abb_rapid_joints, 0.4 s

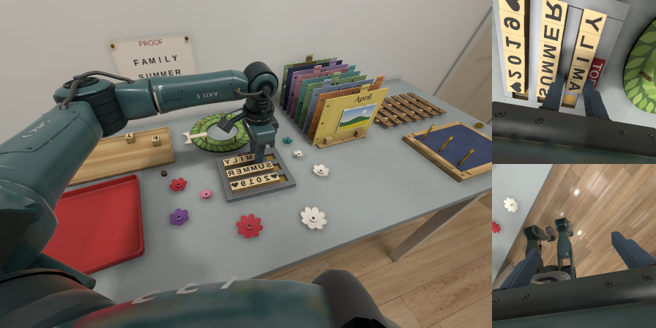R joints -5 131 38 112 -41 96 -139, 318 -269 1135, 0 0 -100, 0 -100 0, 110. L joints 80 33 -84 87 -98 90 0, 514 157 829, 0 0 -100, 79 61 0, 30. Torso joints 308. Base. Head 21 46. Camera 105 29 1237, 65 25 -71, 36 -93 0
T_ROB_R: MoveAbsJ [-5.4,131.4,37.6,111.7,-40.8,96.3,-139.0], vmax, fine, tool0;
T_ROB_R: g_MoveTo 110.0;
T_ROB_L: MoveAbsJ [80.2,33.5,-83.9,86.7,-98.3,90.1,0.3], vmax, fine, tool0;
T_ROB_L: g_MoveTo 30.0;
Set_torso [307.6];
Set_base [0.0,0.0,0.0];
Set_head [21.1,45.6];

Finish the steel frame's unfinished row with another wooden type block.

T_ROB_R: MoveAbsJ [-5.4,131.5,37.6,111.7,-40.8,96.3,-139.0], vmax, fine, tool0;
T_ROB_L: MoveAbsJ [82.6,35.1,-82.4,87.9,-96.3,93.0,-0.2], vmax, fine, tool0;
Set_base [0.2,0.1,0.0];
Set_head [20.9,45.6];
